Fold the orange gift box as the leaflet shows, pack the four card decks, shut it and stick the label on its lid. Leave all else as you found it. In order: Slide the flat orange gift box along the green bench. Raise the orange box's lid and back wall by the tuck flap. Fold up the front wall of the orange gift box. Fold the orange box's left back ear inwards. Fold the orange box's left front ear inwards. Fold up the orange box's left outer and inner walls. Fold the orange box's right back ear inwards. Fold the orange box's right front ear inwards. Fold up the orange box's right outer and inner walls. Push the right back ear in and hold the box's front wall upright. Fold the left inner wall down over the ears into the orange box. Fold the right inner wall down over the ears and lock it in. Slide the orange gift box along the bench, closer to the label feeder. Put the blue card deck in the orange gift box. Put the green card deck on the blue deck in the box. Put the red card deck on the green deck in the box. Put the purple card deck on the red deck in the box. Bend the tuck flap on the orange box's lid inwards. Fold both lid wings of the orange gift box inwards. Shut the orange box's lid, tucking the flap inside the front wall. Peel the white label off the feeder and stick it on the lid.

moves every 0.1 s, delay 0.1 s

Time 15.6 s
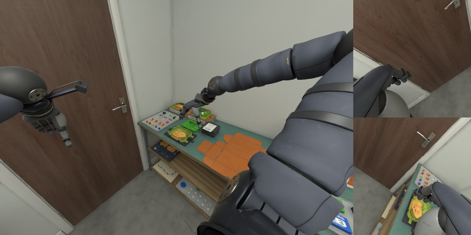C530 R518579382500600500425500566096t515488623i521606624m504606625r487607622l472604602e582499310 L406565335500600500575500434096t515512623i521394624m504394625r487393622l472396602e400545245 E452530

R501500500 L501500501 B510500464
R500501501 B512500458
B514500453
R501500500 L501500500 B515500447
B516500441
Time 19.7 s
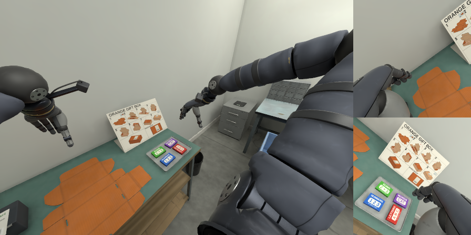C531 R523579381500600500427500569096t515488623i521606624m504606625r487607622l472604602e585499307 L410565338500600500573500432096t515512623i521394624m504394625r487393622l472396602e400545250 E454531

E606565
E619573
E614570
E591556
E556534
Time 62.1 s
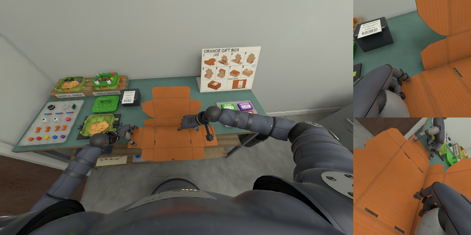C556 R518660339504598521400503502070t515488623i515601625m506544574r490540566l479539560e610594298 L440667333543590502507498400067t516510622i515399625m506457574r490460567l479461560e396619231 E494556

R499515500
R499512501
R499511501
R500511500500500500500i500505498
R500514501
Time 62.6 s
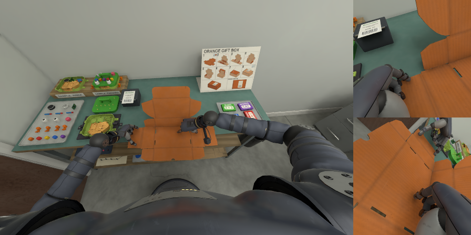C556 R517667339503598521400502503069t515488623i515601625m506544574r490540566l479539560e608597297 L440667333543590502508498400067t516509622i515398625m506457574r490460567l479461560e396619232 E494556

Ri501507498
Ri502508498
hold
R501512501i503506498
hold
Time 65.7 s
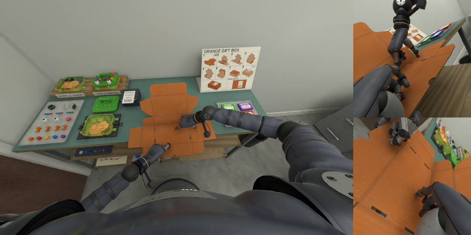C556 R516667346500598521400502495073t514488622i513607623m506544574r490540566l479539560e605596302 L488672309540586532449550430030t516484607i516422608m506457574r490460566l478461560e402622222 E494556

Ri502487504 L501486503498500502500
Rt501505501i503487504 L501484504498500502500
R504511501i503487504 L500482507498500502500
Rt501504501i503487504 L500480510497500502500
Rt501504501i503486504 L500479514496500502500t499499499
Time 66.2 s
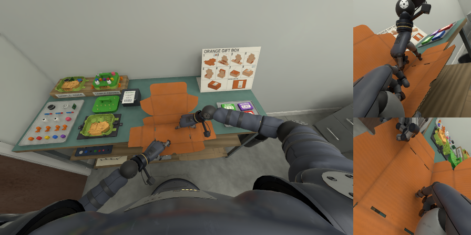C556 R516667347500598522400501495073t514488622i513607623m506544574r490540566l479539560e605596302 L488663311538588529447546429031t516485608i516422608m506457574r490460566l478461560e402622223 E494556

Rt502504501i504486504 L499480519496500502500
Rt502505501i504486504 L499482523496500503500
L499487526496500503500t499498499
Ri505485505 L498491528497500502500
L498496528
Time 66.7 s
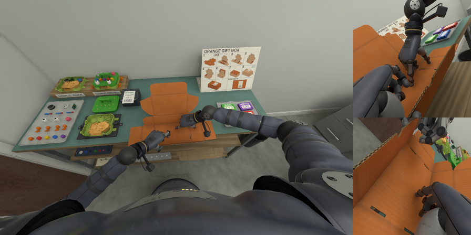C556 R516667347500598522400501495073t515488622i514607623m506544574r490540566l479539560e605596302 L487655319534591523446539426031t516485608i516422608m506457574r490460566l478461560e402623233 E494556

Rt502504501 L498500526t498497498
Ri504485504 L498504523
L499506520
L499507516
Ri504485504 L499507512
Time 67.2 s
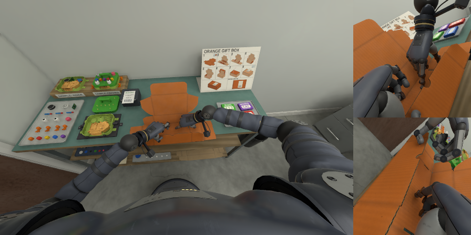C556 R516667347499598522400501495072t515488622i515606624m506544574r490540566l479539560e604596302 L486655331534592522445538425029t516483607i516422608m506457574r490460566l478461560e402623244 E494556

L499507509
L499505507t498500499
L499504505
Ri505486504 Lt498501500
Rt502504501
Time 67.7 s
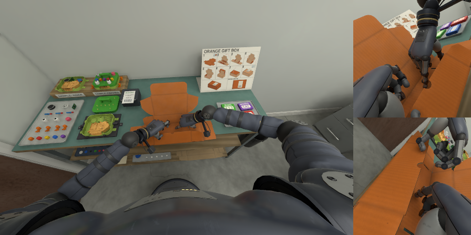C556 R516667347499598522400501495072t515488622i515606623m506544574r490540566l479539560e604596302 L485657335534592522445538425028t516482606i516422608m506457574r490460566l478461560e403623247 E494556

hold
Lt498501500
hold
hold
Lt499501500
Ri504485504 Lt499502500
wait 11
Rt502504501 Lt500501500
hold
hold
hold
Lt499501499
hold
hold
hold
hold
hold
hold
hold
hold
hold
hold
Lt499501500
hold
hold
hold
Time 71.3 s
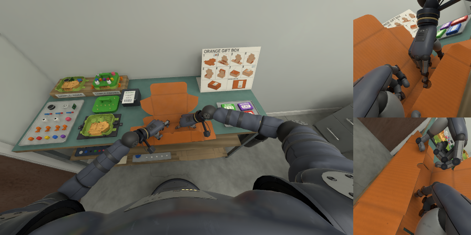C556 R516667347499598522400501495072t515488622i515606623m506544574r490540566l479539560e604596302 L485657335533592522445538425030t516484607i516422608m506457574r490460566l478461560e403623247 E494556

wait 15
L500501499
L501499496
L501497491
L502495487
L502496484
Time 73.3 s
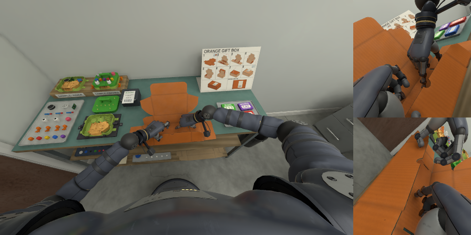C556 R516667347499598522400501495072t515488622i515606624m506544574r490540566l479539560e604596302 L486655330533592522445538425030t516484607i516422608m506457574r490460566l478461560e402623244 E494556

L502497483
L502499484
L502501485
L502503486
L502504487501500499500
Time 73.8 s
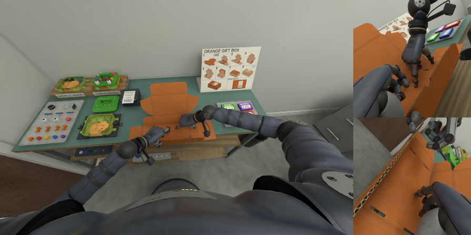C556 R516667347499598522400501495072t515488622i515606624m506544574r490540566l479539560e604596302 L487654321533592522445538425030t515485607i516422608m506457574r490460566l478461560e402623235 E494556

L502506488502500498500t501499500
L501506490
L501506492501501499500
L501506493501501499500
hold
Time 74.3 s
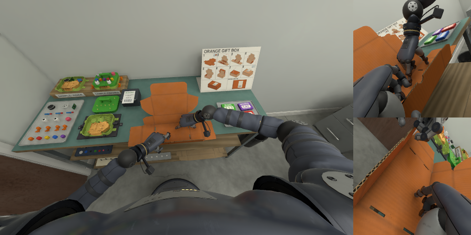C556 R516667347499598522400501495072t515488622i515606624m506544574r490540566l479539560e605596302 L487657315536590525446542427029t516484607i516422608m506457574r490460566l478461560e401622230 E494556

L500502500500500500500
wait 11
Lm500500501
hold
hold
hold
Rt501504500
hold
hold
hold
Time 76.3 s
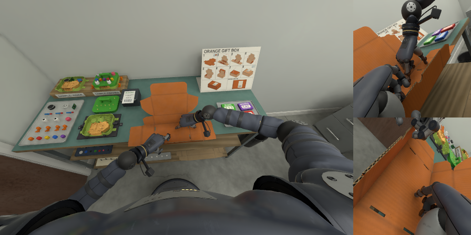C556 R516667347500598522400501495072t515488622i515606623m506544574r490540566l479539560e604596302 L487657314536590525446542427029t516484607i516422608m506456574r490460566l478461560e401622228 E494556

hold
hold
hold
Rt502503501
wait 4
L499490496t499505506i499494508
L497477491t499509513i499487518
L493466488499499500500t498511515i500489515
L486463489497498500500t499507510
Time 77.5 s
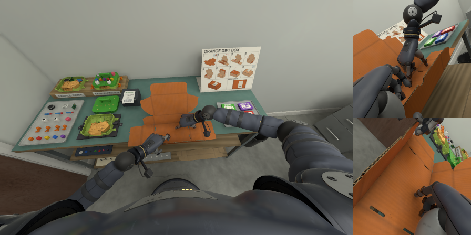C556 R516667347500598522400501495072t515489622i515606623m506544574r490540566l479539560e604596302 L486650311536590525446542427042t515490617i514411622m506457575r490460566l478461560e399620225 E494556

L472474500492495500500t501504505
L458488512488492500500t503501502m500500499
L452497519486491500500t502501501
L451502521486491499500t499501500
L451503521486491500500
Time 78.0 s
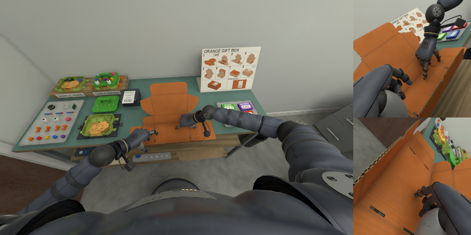C556 R516667347500598522400501495071t515489622i515606623m506544574r490540566l479539560e605596302 L466641314534593512456527414048t517496625i515409625m506456574r490460566l478461560e384607229 E494556

L451503522486491500500e480476512
Rt502503501 L454506526487492500500
L459509531489493500500
L471514539492495500500
L483519545496497501500
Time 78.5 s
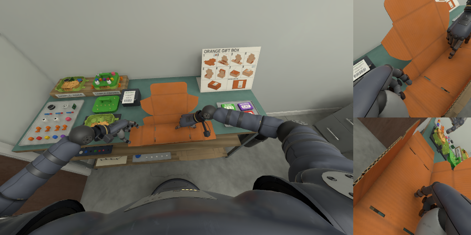C556 R516667347499598522400500495072t515488622i515606624m506544574r490540566l479539560e605596302 L441644327534594495470506405049t515497625i515409625m506456574r490460566l478461560e378600239 E494556

Rt503503501 L491521548
L498523546
L511527533500500500500
L523528519
Rt503503500 L527520509
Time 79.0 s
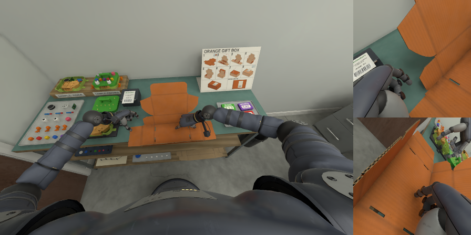C556 R516667347499598522400500495072t516488622i515605624m506544574r490540566l479539560e605596302 L441657348534594493471503404049t515497625i515409625m506456574r490460566l478461560e390611255 E494556

L524509503
L514502496501500501500
L506499490502502501500
L500497486504506501500
L500497485506509501500
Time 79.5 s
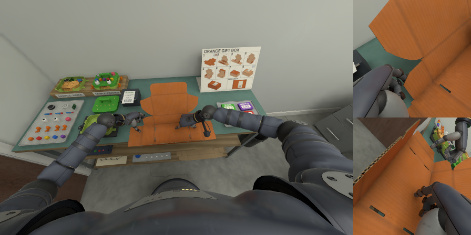C556 R516667347499598522400501495072t516488622i516606624m506544574r490540566l479539560e604596302 L449660347533594494470505405049t515497625i515409625m506456574r490460566l478461560e393613255 E494556

L503497485507511501500
L507497485506512501500i500500501
L511497487505513502500
L515498489503513504500i500501501
L520499492503508505500
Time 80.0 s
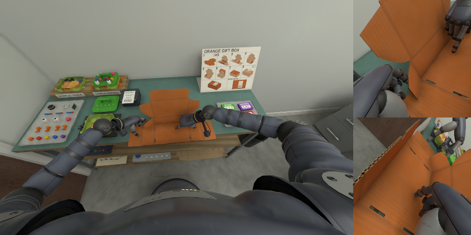C556 R516667347499598522400501495072t516488622i516606624m506544574r490540566l479539560e605596302 L452658338529596499449514415049t515497625i515409626m506456574r490460566l478461560e388610250 E494556

L525500495504502506500
Ri503486504 L527501499504500507500
L527501504504499507500
L524500510505499507500i501499499
L521500514505499506500
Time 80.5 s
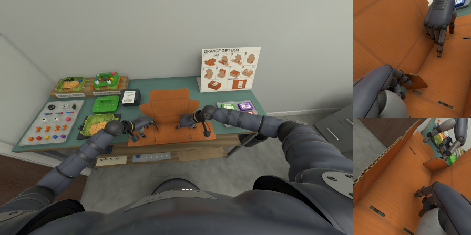C556 R516667347500598522400501495071t516489622i515606624m506544574r490540566l479539560e605596302 L465658338517598505444514418048t515497625i514411626m506456574r490460566l478461560e396617253 E494556

L516501516504499505500i501498499
L511502517503499505500
L507503514i501497500
L504503510501500502500
L501503506i500497500
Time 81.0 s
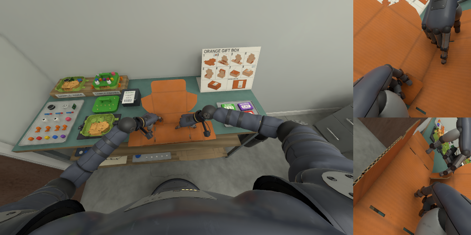C556 R516667347500598522400501495071t516489622i515606624m506544574r490540566l479539560e604596302 L471658345508599511444514418049t515497625i516410625m506456574r490460566l478461560e404620259 E494556

hold
hold
hold
Li499499500
hold
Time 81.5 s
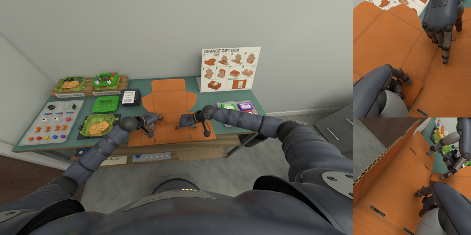C556 R516667347500598522400501495071t516489622i515606624m506544574r490540566l479539560e604596302 L471659346508599512444514418050t515497625i516408625m506456574r490460566l478461560e404620259 E494556

Li499500500
hold
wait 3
Li500501500
hold
hold
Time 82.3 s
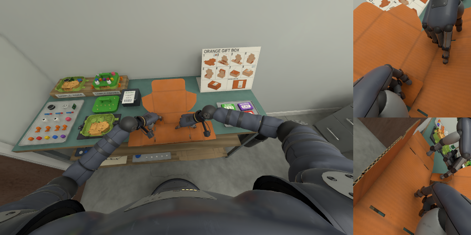C556 R516667347500598522400501495071t516489622i515606624m506544574r490540566l479539560e604596302 L471659346508599512444514418049t515497625i515409625m506456574r490460566l478461560e404620259 E494556

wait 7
Li500499500
hold
L500500501
L499499497499500499500
L497499492498500498500
Ri502485504 L494499488498501497500
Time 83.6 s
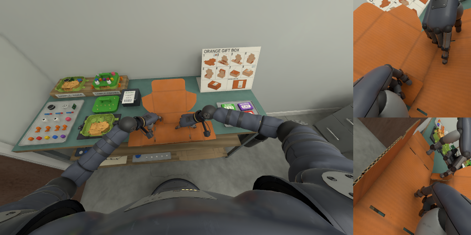C556 R516667347500598522400501495071t516489622i515606624m506544574r490540566l479539560e604596302 L470658344509599511444514418049t515497625i515409625m506456574r490460566l478461560e402620257 E494556

L490499486497501496500
L486500488496501495500
L484501490496501495500
L483501494496501495500
Ri503486504 L483501497496501495500
